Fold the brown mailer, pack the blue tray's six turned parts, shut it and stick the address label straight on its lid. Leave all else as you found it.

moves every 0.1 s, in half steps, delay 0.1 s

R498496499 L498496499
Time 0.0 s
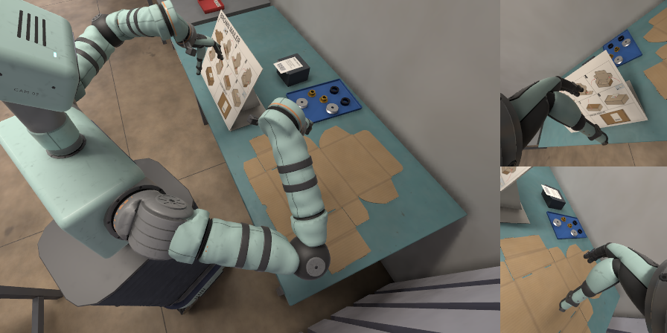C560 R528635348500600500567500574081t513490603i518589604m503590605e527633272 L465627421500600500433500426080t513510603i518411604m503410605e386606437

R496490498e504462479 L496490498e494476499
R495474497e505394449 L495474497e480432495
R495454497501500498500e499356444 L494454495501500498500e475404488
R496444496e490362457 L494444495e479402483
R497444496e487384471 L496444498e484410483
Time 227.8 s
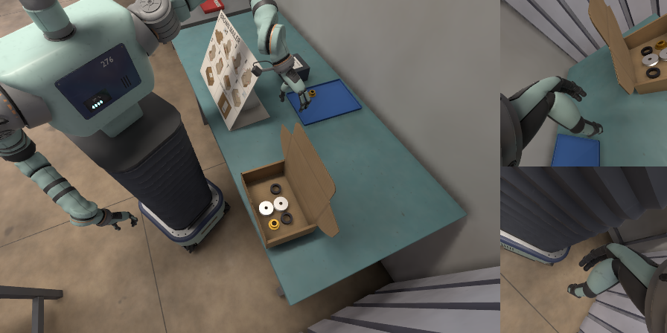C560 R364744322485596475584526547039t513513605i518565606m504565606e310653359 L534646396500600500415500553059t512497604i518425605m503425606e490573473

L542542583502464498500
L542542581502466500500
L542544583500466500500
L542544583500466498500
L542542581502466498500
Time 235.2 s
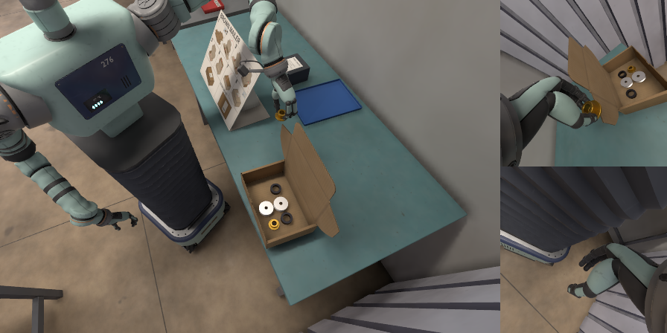C560 R364744322485596475584526547039t513513605i518565606m504565606e310653359 L519630367500600501442500581018t513479605i517447606m503449605e499570458

L462488423500516500500
L472532435500496500500
L481572446498478500500
L485592452498470500500
L485594454498468500500e522546416
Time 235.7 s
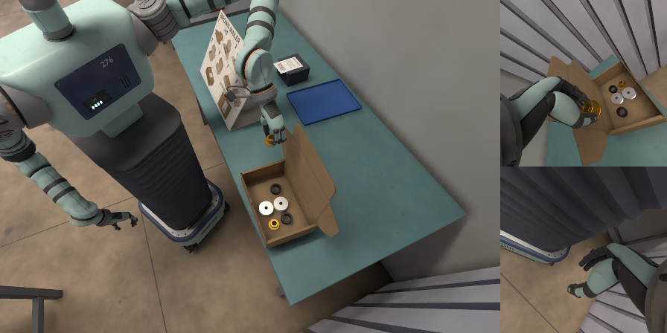C560 R364744322485596475584526547039t513513605i518565606m504565606e310653359 L512642350500600501437499577018t513479605i517447606m503449605e507576438

L483594454498468500500
L483592452498468498500
L483594452498466498500
L485586456500468498500
L491552474500480498500
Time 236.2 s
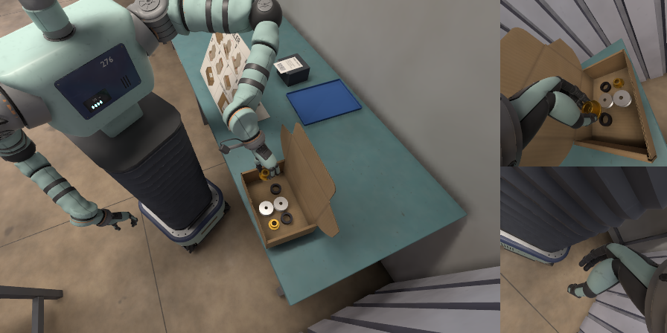C560 R364744321485596475584526547039t513513605i518565606m504565606e310653359 L508669335499600501416499554018t513479605i517447606m503449605e508593414

L496516494
hold
L500498506498500500500t503480493i500514495
hold
hold
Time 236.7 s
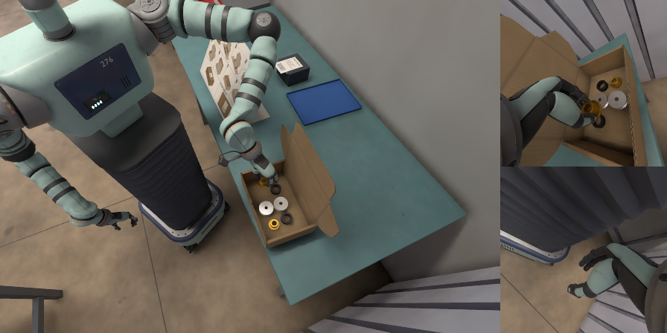C560 R364744322485596475584526547039t513513605i518565606m504565606e310653359 L508670335500600500415500553018t514478604i518446606m503449605e508595413

hold
hold
hold
L498496504
hold
hold
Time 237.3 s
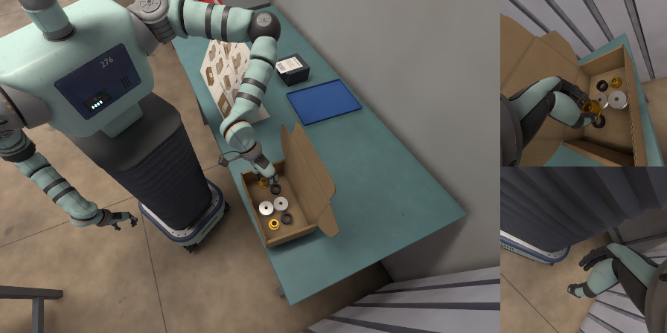C560 R364744322485596475584526547039t513513605i518565606m504565606e310653359 L508670336500600500415500553018t514478604i519446606m503449605e508595413

hold
L498536502
L498578502e492550486
L498588502e490556484
L498582504e488556486
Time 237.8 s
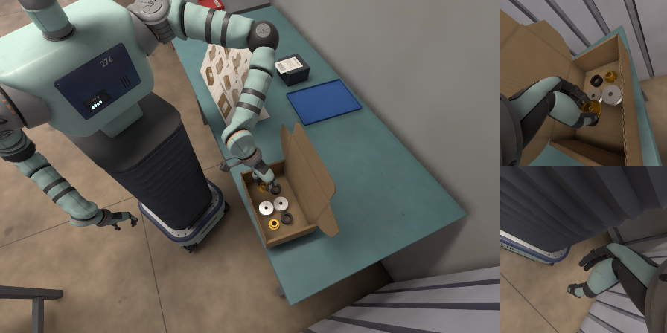C560 R364744321485596475584526547039t513513605i518565606m504565606e310653359 L508684336500600500415500553018t514478604i519446606m503449605e506603410

L498568504
L498550502
L498532502
L498516502
hold
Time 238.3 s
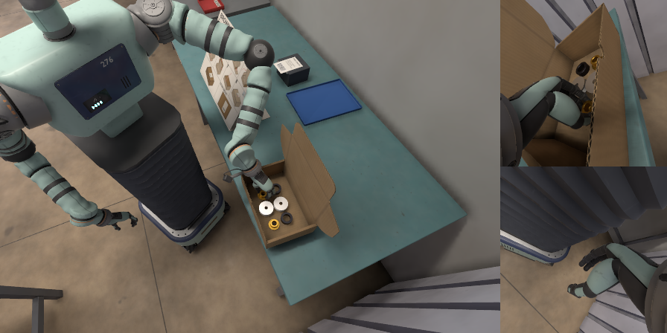C560 R364744322485596475584526547039t513513605i518565606m504565606e310653359 L508697336500600500415500553018t514478604i519446606m503449605e504612409

L498502502
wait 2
L500500500t501490498i499507498m500501500
L500496500t500499500i500500501m500501500
L498486502t500501500i500499500m500499500
L498472502t500501500i500498500m500498500
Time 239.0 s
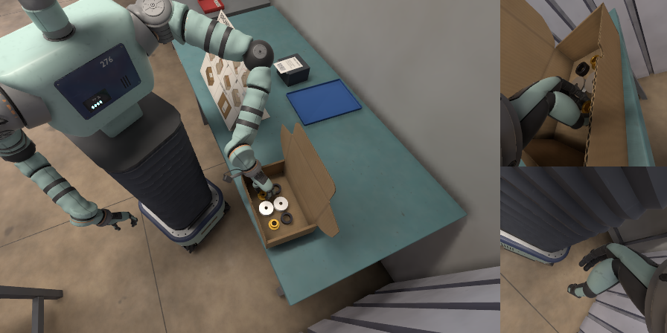C560 R364744322485596475584526547039t513513605i518565606m504565606e310653359 L508696336500600500415500553020t514479605i518445606m503449605e504612409

L498438500t500502499i500498499m500497499e512458506
L500408500t500502500i500497500m500497500e516436510
L498394502t500508500i500491500m500489500e514428514
L500392500502502500500t499512500i500487499m500486500
L504402490502514500500t499516500i499484499m501483500
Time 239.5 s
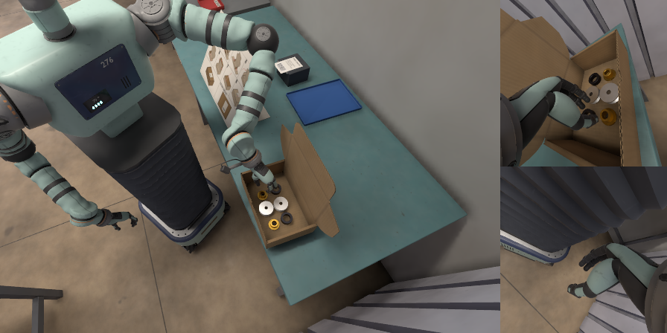C560 R364744321485596475584526547039t513513605i518565606m504565606e310653359 L508676336500600500415500553031t514484604i519439606m503442605e508596413

L510416480500528500500i499488499m501485500
L515422476500536500500t500506500
L517426476500536500500i500497500
L517426476500536502500
L517426474500536502500
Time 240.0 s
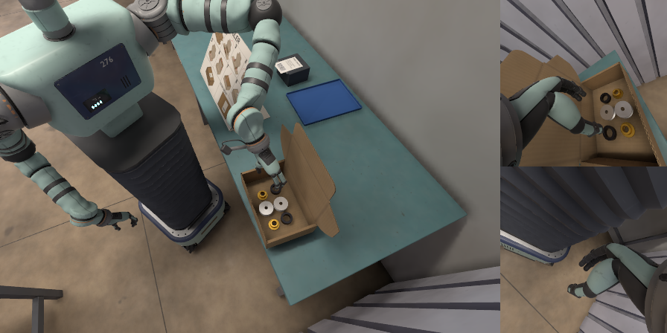C560 R364744322485596475584526547039t513513605i518565606m504565606e310653359 L512653330500600500436500577060t513497604i518424605m504424605e508584417

L515426474500536500500e496460506
L515426476500538500500
L515426476500538500500
L515426476500536500500
L517426476500536500500
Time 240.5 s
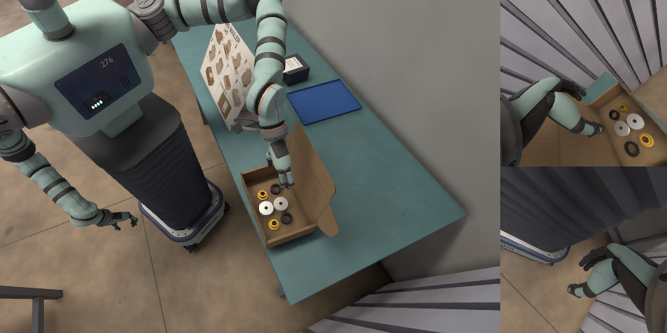C560 R364744322485596475584526547039t513513605i518565606m504565606e310653359 L516633322500600501466499594060t513497604i518424605m504424605e507576417

L515426476500538500500
L515428476500538498500
L515428474498536498500
L515426474498536500500
L515432478500534500500
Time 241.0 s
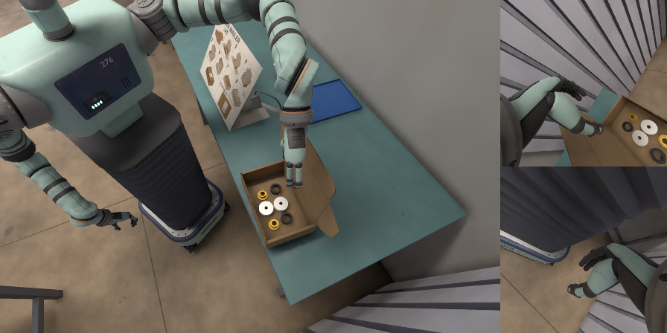C560 R364744322485596475584526547039t513513605i518565606m504565606e310653359 L521616316500600500497500600060t513497604i518424605m504424605e505575409

L508458488500522500500
L500484496
hold
hold
hold
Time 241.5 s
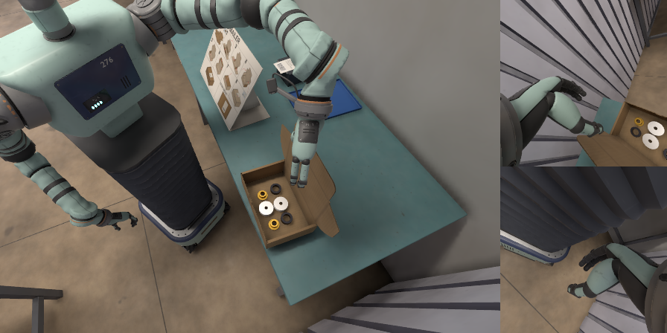C560 R364744322485596475584526547039t513513605i518565606m504565606e310653359 L522608313500600500510500599060t513497604i518424605m504424605e504575404

hold
hold
Le504530496
Le506552490
Le502558488
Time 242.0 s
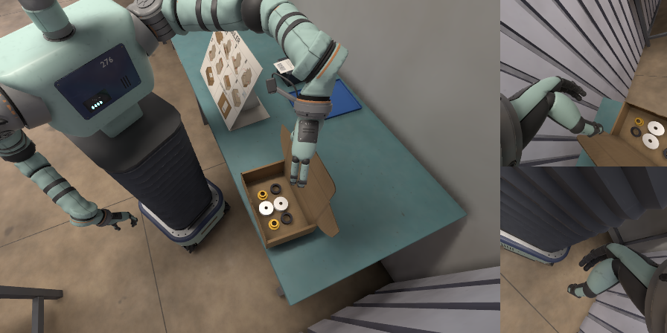C560 R364744322485596475584526547039t513513605i518565606m504565606e310653359 L522608313500600500510500599060t513497604i518424605m504424605e505581403

Le498556484
Le494554480
Le493552474
Le487550470
Le483548468
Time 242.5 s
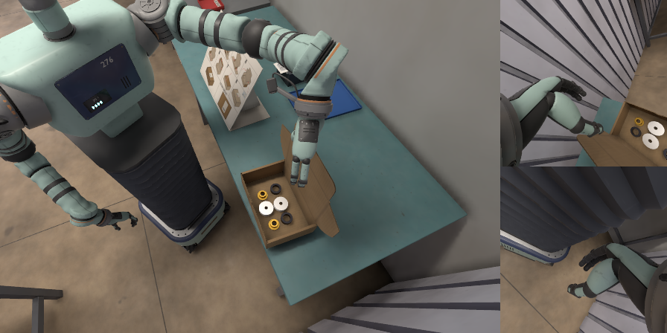C560 R364744322485596475584526547039t513513605i518565606m504565606e310653359 L522609313499600500510500600060t513497604i518424605m504424605e503595397

Le487532476
hold
hold
hold
hold
L498498502 B501499502
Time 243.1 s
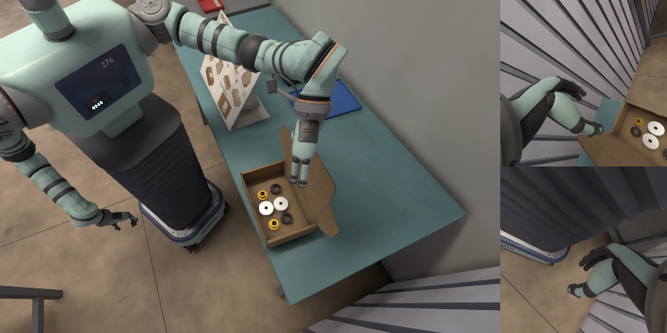C560 R364744322485596475584526547039t513513605i518565606m504565606e310653359 L522608313500600500510500600060t513497604i518424605m504424605e502599394

B503495509
B505489518
B508483528
B512477537
B515472545
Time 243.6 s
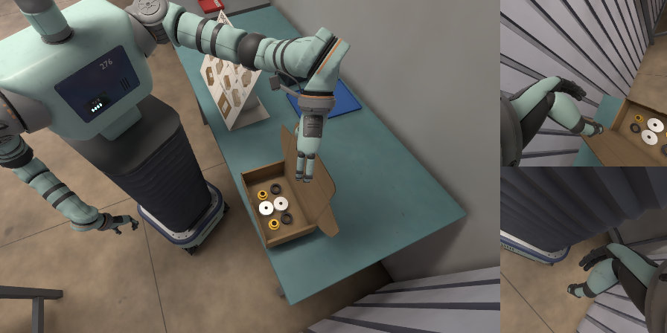C560 R368744314486595474581526553039t513513605i518565606m504565606e311653345 L526609317500600500503500600060t513497604i518424605m504424605e499599396

B517468553
B520464560
B522460566
B524457571
B525455575
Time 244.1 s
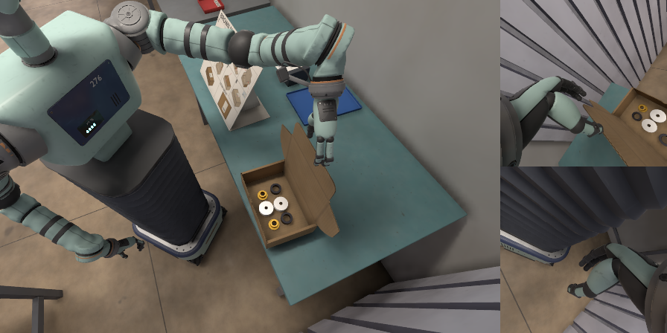C560 R382744290493596471567526570039t513513605i518565606m504565606e321653305 L536609328500600500481500598060t513497604i518424605m504424605e492599399

B526453578
B527452580
B527452580
B527452579
B526453577
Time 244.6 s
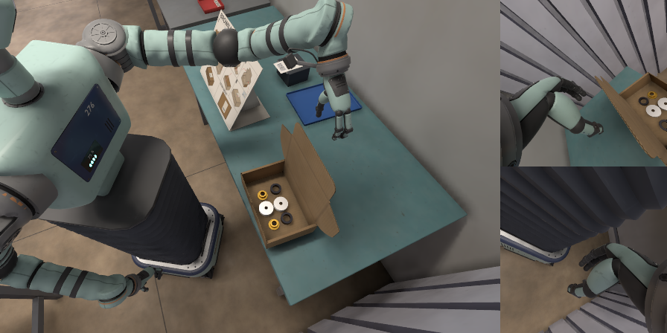C560 R412744261502596471541526588039t513513605i518565606m504565606e347653260 L545609346500600500450500587060t513497604i518424605m504424605e482599401

B525455575
B524458570
B522461565
B519465559
B517469552
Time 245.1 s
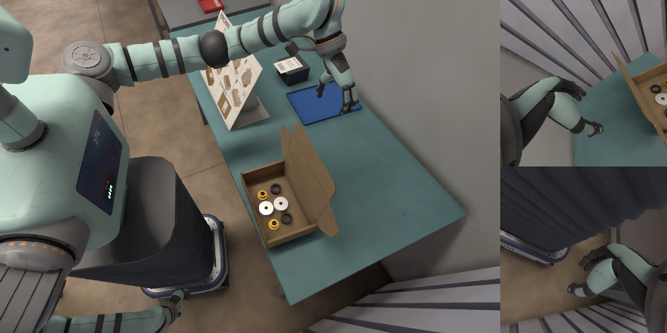C560 R442744246510596472517526595039t513513605i518565606m504565606e379653228 L549609363500600500429500571060t513497604i518424605m504424605e473599399

B514473544
B511478535
B508484526
L495496503 B505490516
B502496507
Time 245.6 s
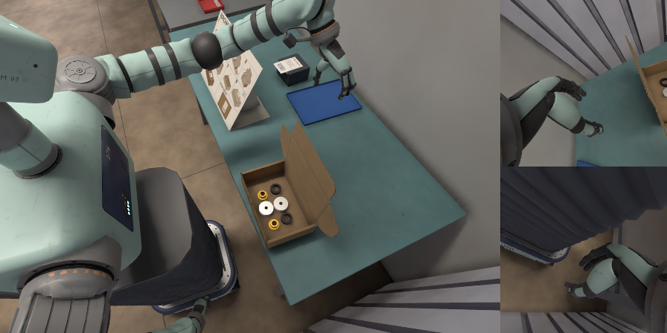C560 R457744243513596474505526597039t513513605i518565606m504565606e396653217 L549609371500600500421500562060t513497604i518424605m504424605e469599398

hold
hold
hold
hold
hold
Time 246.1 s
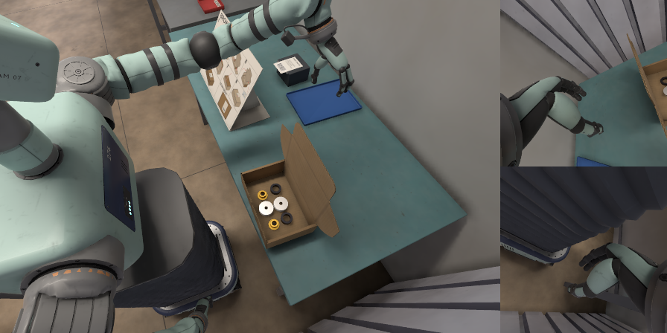C560 R457744243513596474505526596039t513513605i518565606m504565606e397653217 L548609372500600500421500561060t513497604i518424605m504424605e469599398

E494502
E472509
E439519
E406529
E383536
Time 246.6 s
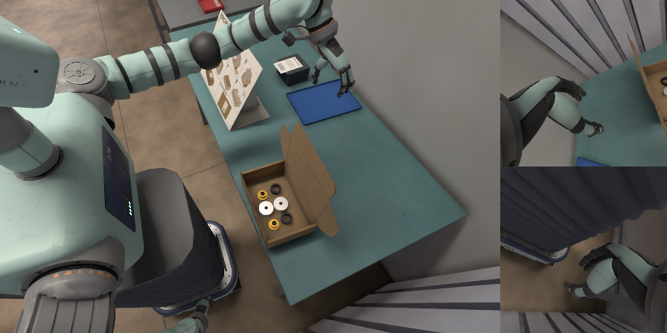C560 R457744243513596474505526596039t513513605i518565606m504565606e397653217 L548609372500600500421500561060t513497604i518424605m504424605e469599398

E376538
E387535
E414527
hold
hold
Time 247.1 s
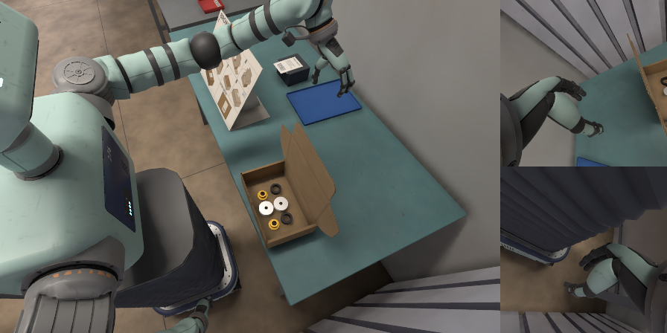C560 R457744243513596474505526596039t513513605i518565606m504565606e397653217 L548609372500600500421500561060t513497604i518424605m504424605e469599398

hold
hold
hold
hold
hold
R525466517498494508500t500497500i500503500m500503500 L488504505497514495500
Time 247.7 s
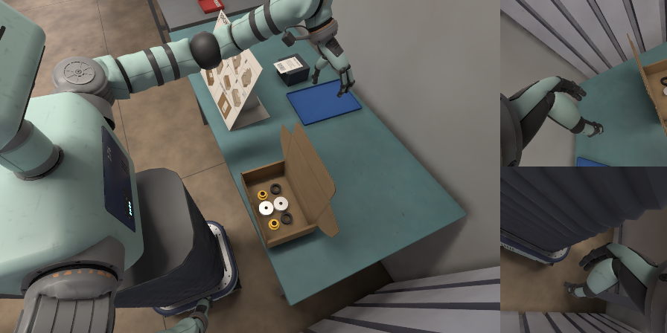C560 R457744243513596474505526596039t513513605i518565606m504565606e397653217 L548609372500600500421500561060t513497604i518424605m504424605e469599398

R552436532496488516500t500491500i500509500m500509500 L479512509492528490500
R561426536496486517500t500490500i500510500m500510500 L478518513490534489500
R562424539495488519500e571536497 L478518513490534489500
R563424537495488519500e582538502 L477516511490532489500
R563424537497486520500e597534502 L477516511490534489500
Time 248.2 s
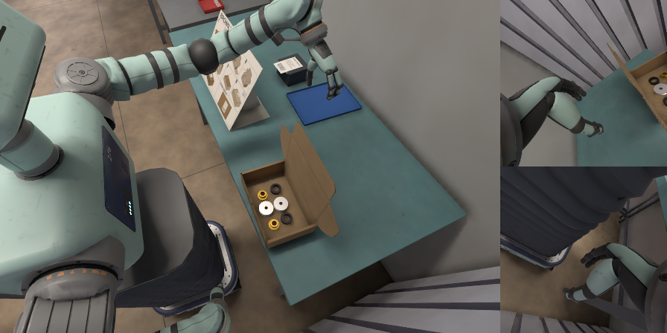C560 R473725252501596471489529595059t513504605i518575606m504575606e412661215 L543614375509599491443513581060t513497604i518424605m504424605e465607402

R561424536497486520500e610530499 L477516511490534489500
R561424536497486518500e616522499 L477516511490534489500
R559420536503486511500e609512495 L473522510492532490500
R553418534511486505500e594500489 L471526509491530485500
R547416533521488499500e578494487 L467530508492530483500
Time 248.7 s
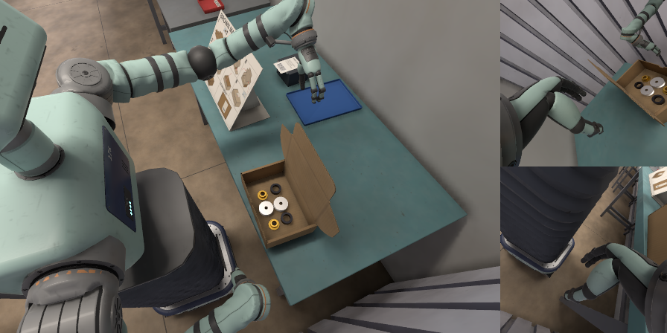C560 R488704262494596472473525593060t513503605i518575606m504576606e440665214 L537620377516596478473525593060t513497604i518424605m504424605e461614403

R543412532526488494500e567490486 L467528508492530483500
R544412532529486493500e565488490 L467530506492532483500
R544414530529486493500e563486495 L467532508492532482500
R546414530529486493500e562486499 L462536513493528480500
R546414530531488491500e563486504 L454540519495526478500
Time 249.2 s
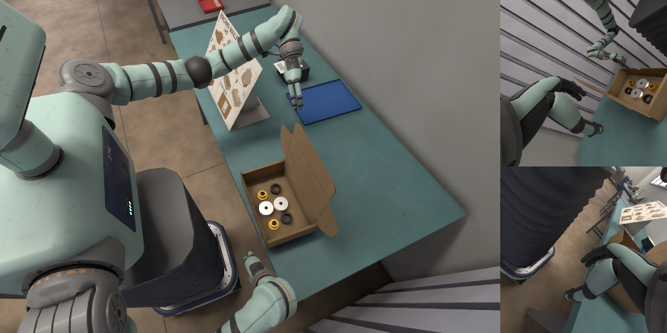C560 R501682272502600497462504592060t513503605i518575606m504576606e458662212 L528629380525590465505534594060t513497604i518424605m504424605e456623404

R543414532531488491500e562484508 L448542524496526476500
R546414530529486493500e565482512 L451540523497526479500
R555420526526484494500e574476519 L470524513499516487500
R566430523524482496500e579468522 L489508503
R574434519522480495500e582462525
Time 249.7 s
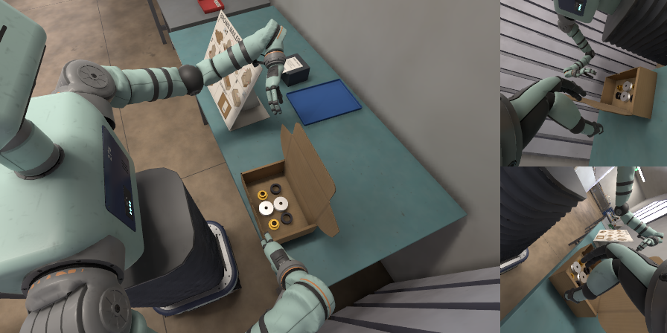C560 R516660280507597523448484584060t513503605i518575606m504576606e477655215 L519637384532585459526534590060t513497604i518424605m504424605e448630407

R576434519520480495500e579458529
R574434519520480495500e578454532
R573434521520482495500e574450535
R573434521518482494500e571444539
R574434519518480494500e568436542
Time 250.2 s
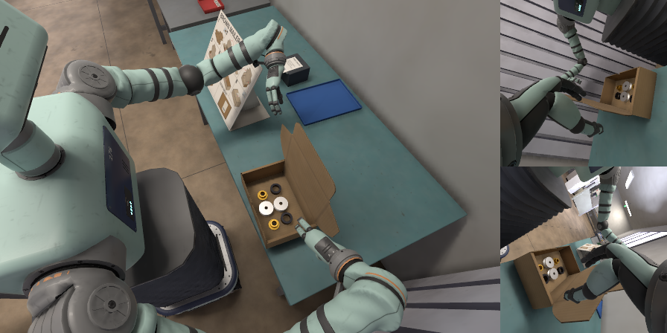C560 R537643286504591541433472568060t513503605i518575606m504576606e498642223 L520637384532585459526534590060t513497604i518424605m504424605e448630407

R574434519520480495500e565430545
R567440519517482496500e558430548
R540462512511490497500e533454531
Re509484513
hold
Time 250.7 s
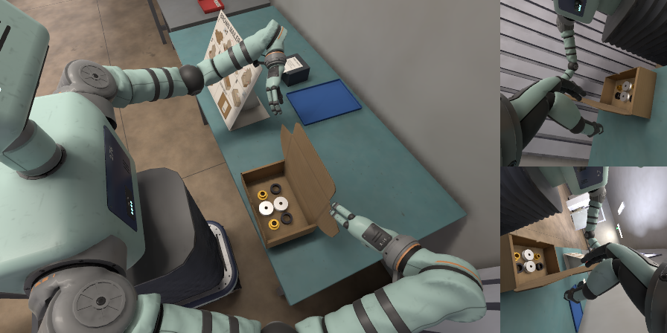C560 R551631291499585553424465555060t513503605i518575606m504576606e509628232 L520637384532585459526534590060t513497604i518424605m504424605e448630407

hold
hold
hold
hold
hold
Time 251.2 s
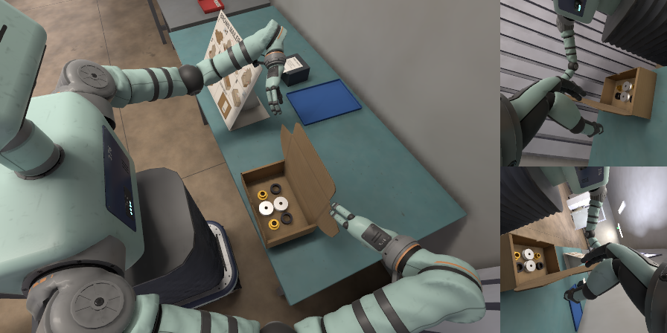C560 R551631290500585553424466555060t513503605i518575606m504576606e509628232 L520637384532585459526534590060t513497604i518424605m504424605e448630407

hold
hold
Le497488514
Le491474529
Le488468532
Le488464530
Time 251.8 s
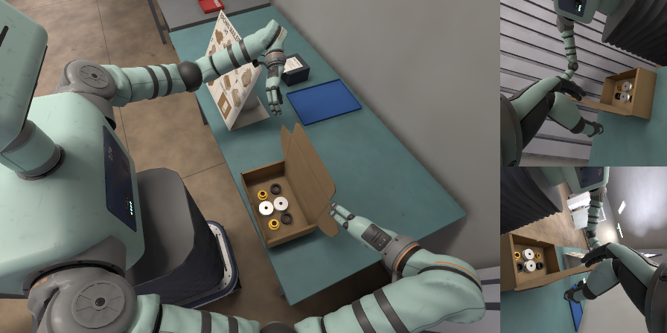C560 R551631290500585553424466555060t513503605i518575606m504576606e509628232 L520637384531586459526534590060t513497604i518424605m504424605e446626412

Le492470523
hold
R498498500
hold
hold
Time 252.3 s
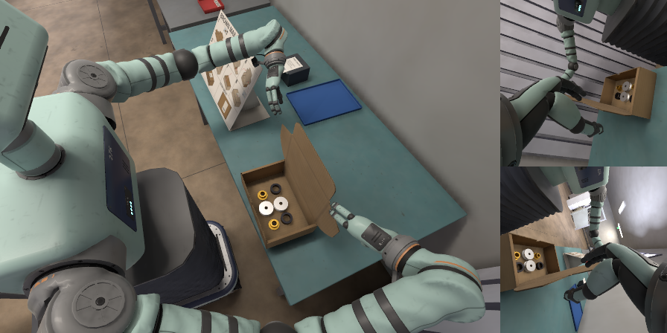C560 R551631291500585553424466555060t513503605i518575606m504576606e509628232 L520637384532585459526534590060t513497604i518424605m504424605e444622415

R496542501 L506522468
R494582507 L514548436
R489580520 L517550426
R482558530 L515538434500498500500
R484532531498508500500e479534532 L510524453500488500500
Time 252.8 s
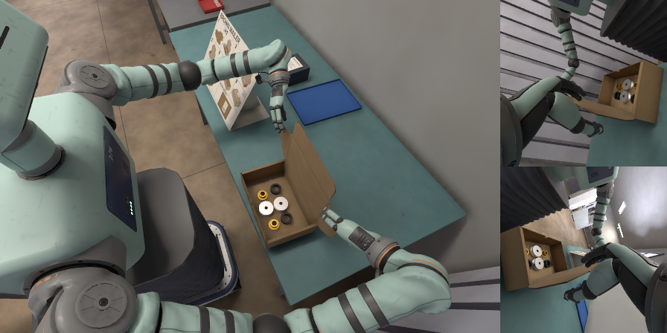C560 R549648295500585553424465555060t513503605i518575606m504576606e504637236 L524648370531586459525534591060t513497604i518424605m504424605e447630408

R487514526498520501500 L505512470498480501500
R493502519497528503500 L504504484497472503500
R499498512497532505500 L506498493499466504500
R500498506497536505500 L503496495499464506500
R497498503497536505500 L500498494500466506500
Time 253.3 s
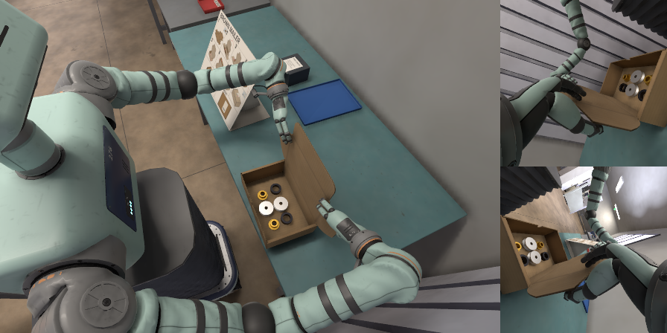C560 R549650300510587549442465574060t512503605i518575606m504576606e498646239 L526650366538587468499535593060t513497604i518424605m504424605e442636408

R491496502497536505500 L496498493500466506500
R487496501497536503500 L492496492500464506500m499500500
R485496500497536503500m499500499e465532508 L488496489500464506500
R483496502497536505500e464528511 L489496487499464506500
R483496504497536505500t502501500e466526510 L489498487499464506500
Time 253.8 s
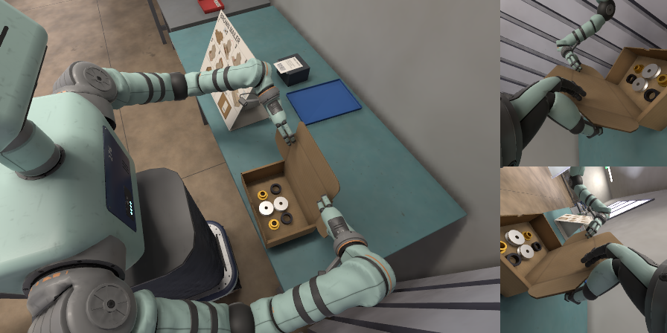C560 R546650300522589539476466591060t511502604i518575606m504575605e488655240 L524650363541590483463534587060t511498604i518424605m504425605e434640410

R484496504497534505500e468524511 L491496487500464506500
R484496506499536506500t503501500m499500500 L491496485499464506500
R483496508498536508500 L492496483499464506500t502499500m498500500
R483496510498536508500m499501501e475514502 L492496482499464506500t503499501
R482496512499536506500t503500500e479512495 L495496478497464505500m499499501
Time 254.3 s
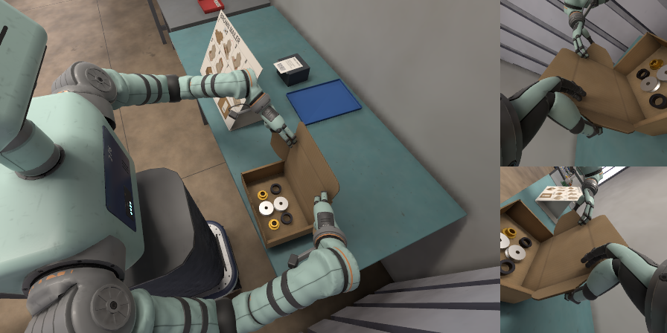C560 R542649302527592530506468594059t512503604i518575606m503574605e480660242 L522650360540592494437532571059t512497604i518424605m503426605e430642409

R481498516500534508500m499502501e481512503 L497496472494464507500m499498501
R479498526501532511500e485508509 L501498465494466507500
R476496544502524509500m499502500e499500504 L510496451494476507500t503499500m500497500
R475490551502510507500e516490496 L512492443493488504500
R481466510504496507500m500502500e531482475 L493466480491502502500t502500500i500501500m501500500
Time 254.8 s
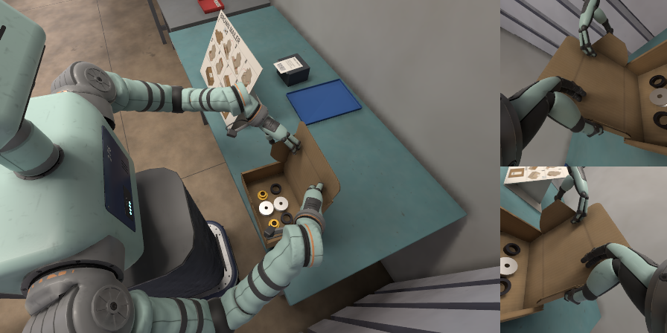C560 R537649311526594523531469590061t512502604i518575606m502576605e479661242 L524649350536593498420532551061t512498605i518424605m503425606e436647400

R492442459508488508500t503502501m501500500 L469442525489512501500t501496500i500504500m501503499
R507452442508498517500 L469452550483504508500t500491500i500507500m501505499
R522476446506510526500 L483476558479490517500t499499500i500499500m500499500
R531490450504516532500t499500500 L493492558478482523500
R533496451504518532500t498499500 L495496559477482525500
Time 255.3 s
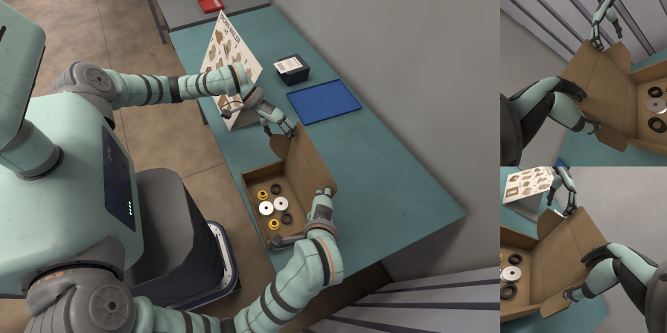C560 R540640298509595529540470587059t515504605i518575606m503576605e487654230 L518641361526595483415531543056t513495605i518426605m504425605e432640410

R531496450504520532500e517478473 L493494558478482523500m500499500
R529494452504518532500e516480477 L494494554478482523500
R523500467509518529500 L498502541475482518500
R517510482514520526500 L502510525472480513500
R512516493516520525500 L505516514471480509500
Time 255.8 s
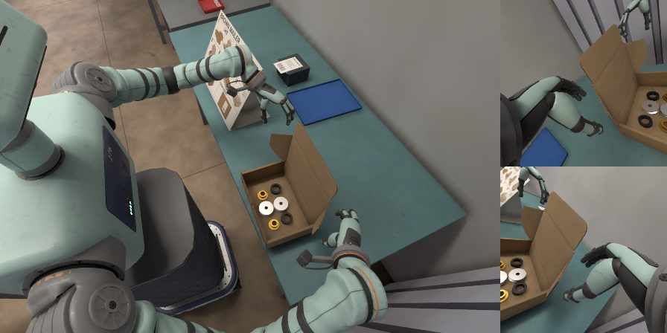C560 R547641289487592537562478576061t513503605i518575606m503576605e489651225 L518641373512592463404521521060t513497605i518425605m503424605e427638415

R510520501518518525500 L507518506471480507500e490530481
R510520502518518525500 L509520504471480507500
R508520500519520523500 L509520504469482507500
R508520500519520523500 L507520504469480507500
R508520502519520523500e480518520 L507520504469480507500
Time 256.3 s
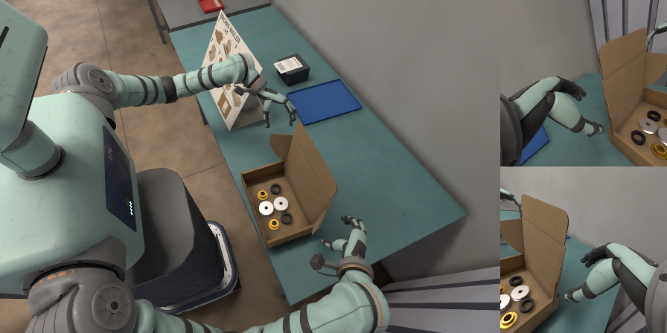C560 R550647290475579556579483559061t513503605i518575606m503576605e485655227 L521647374515579441401516497060t513497605i518425605m503424605e424645410

R508520502519520523500e480518522 L507520504469480507500
R507520504521520524500 L507520504469480507500
R508520502520520526500 L508522502469480507500
R508520502518520525500 L508522502469480507500
R508520502519520523500 L508520502471480507500
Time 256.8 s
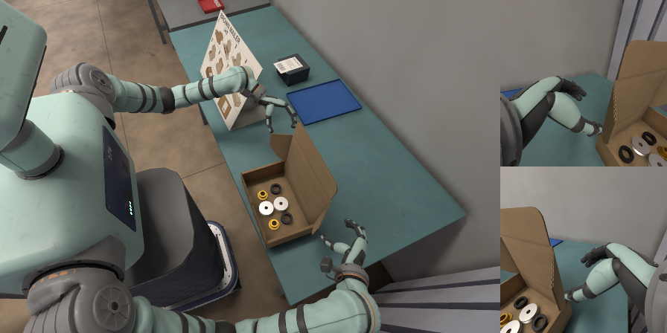C560 R552653291470558576592496539061t513503605i518575606m503576605e480659231 L524653374524558422404504474060t513497605i518425605m503424605e421652404

R508520502517518521500 L506518501473482508500
R504512501511510513500 L502510500483490504500
R498500500505504505500
R498496500 L498498500
hold
